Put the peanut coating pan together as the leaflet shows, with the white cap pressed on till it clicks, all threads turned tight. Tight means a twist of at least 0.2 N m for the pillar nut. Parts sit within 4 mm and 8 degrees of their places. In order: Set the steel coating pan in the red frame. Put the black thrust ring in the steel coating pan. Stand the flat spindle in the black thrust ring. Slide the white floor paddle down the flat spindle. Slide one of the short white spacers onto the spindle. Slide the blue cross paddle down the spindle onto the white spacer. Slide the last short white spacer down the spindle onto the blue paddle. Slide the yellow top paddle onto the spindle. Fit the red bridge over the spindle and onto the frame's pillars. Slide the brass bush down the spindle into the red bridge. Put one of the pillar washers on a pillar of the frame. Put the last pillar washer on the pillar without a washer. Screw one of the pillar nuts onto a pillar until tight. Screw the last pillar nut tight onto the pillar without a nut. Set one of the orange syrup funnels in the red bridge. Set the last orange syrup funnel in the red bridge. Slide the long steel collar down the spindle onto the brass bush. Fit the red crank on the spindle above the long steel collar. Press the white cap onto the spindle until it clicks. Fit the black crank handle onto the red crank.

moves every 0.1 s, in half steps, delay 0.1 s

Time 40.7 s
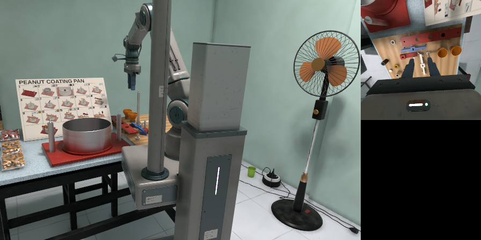C517 R444564596500600501445499583035e475484515

R528506554502490500500
R512526522
R503522504
hold
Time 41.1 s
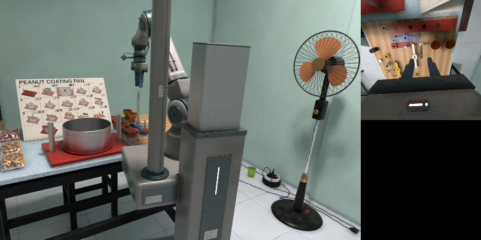C517 R448566603500600502441499581035e474487521

hold
hold
R500516500500502500500
R498532502500504500500
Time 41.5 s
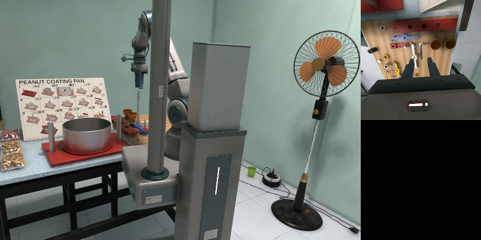C517 R448567603500600502441498581035e473487521

R498542502500504500500
R500544500
R500542500
R500536500
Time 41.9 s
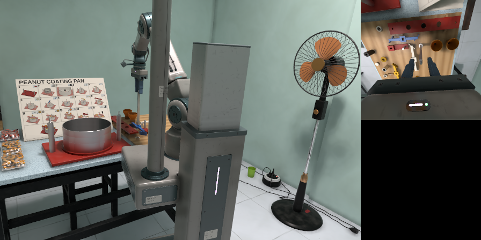C517 R448577603500600502443498582035e472489523

R500520500
hold
R500500500
R500500500500500500465
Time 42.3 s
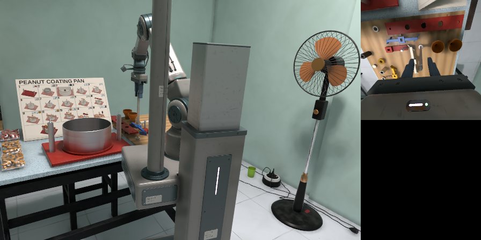C517 R448579604500600502443498582035e471490524

hold
hold
hold
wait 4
R500484500
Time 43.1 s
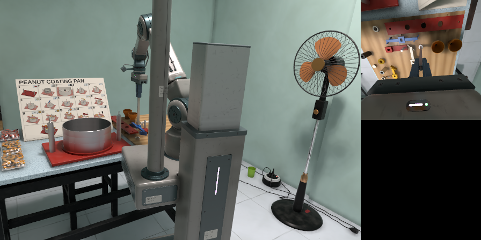C517 R448580604500600502443498582008e471490524

R500466500
R502444500
R497430494
R483426471e506476462
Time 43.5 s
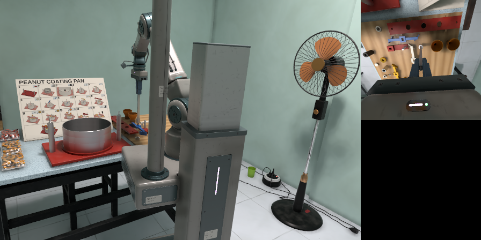C517 R448571603500600502443499582008e474487521

R465434439
R450450413
R444460402
R442466399
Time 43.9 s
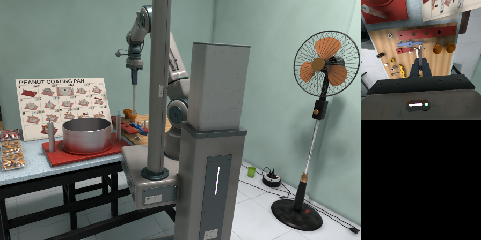C517 R440559589500600502443498582008e476480508

R440466399
R442466399498498500500
R439466397
R441466397
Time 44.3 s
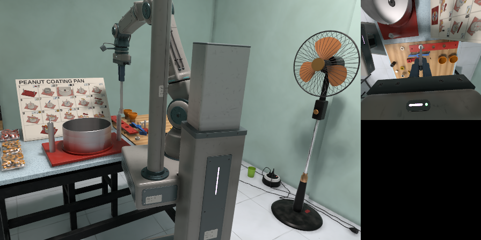C517 R425551564499600502443498582008e480475497

R441466397
R442466399500498500500
R442468399
R440478399
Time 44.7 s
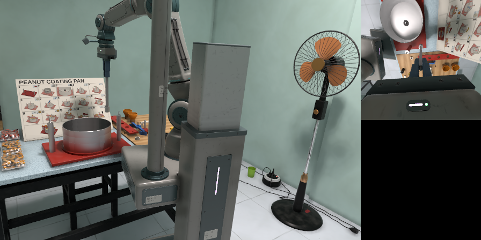C517 R413544542499600502442498581008e483473489

R442494403
R451528417
R464562435e479506483
R479582461e476508488
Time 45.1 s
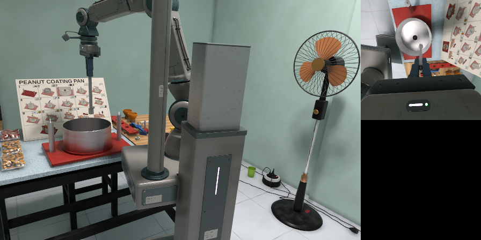C517 R403547525499600501442498581008e480474485

R491582481
R497566496
R500544500
R502520500
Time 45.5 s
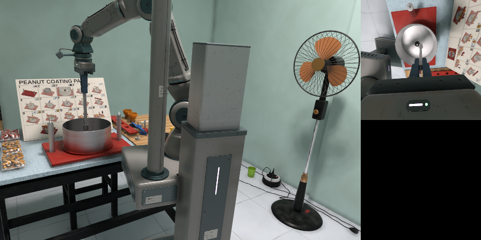C517 R401563522499600501442498581008e476475485

hold
R500498502
hold
hold
